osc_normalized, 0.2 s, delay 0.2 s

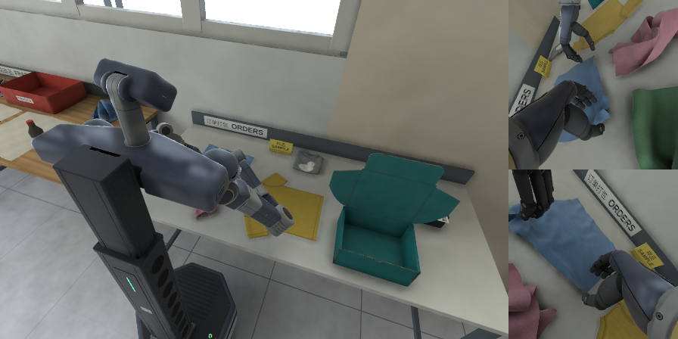R 450 -105 43, 0 0 -100, 95 31 0, 47, tips 15 16 124, 21 78 125, 4 78 126, -12 78 122, -28 80 109. L 434 118 42, 0 0 -100, -26 97 0, 46, tips 15 -16 125, 21 -78 126, 4 -78 126, -13 -78 121, -28 -80 109. Base. Camera -417 -473 923, 72 22 -66, 33 -94 4

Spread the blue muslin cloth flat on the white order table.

[0.011, -0.042, 0.138, 0.000, 0.001, 0.012, 0.03, 0.000, 0.000, 0.000, 0.000, 0.000, 0.000, 0.000, 0.000, 0.000, 0.000, 0.000, 0.000, 0.000, 0.000, 0.000, 0.019, 0.025, 0.100, 0.000, -0.001, 0.107, 0.05, 0.000, 0.000, 0.000, 0.000, 0.000, 0.000, 0.000, 0.000, 0.000, 0.000, 0.000, 0.000, 0.000, 0.000, 0.000, 0.000, 0.000, 0.000]
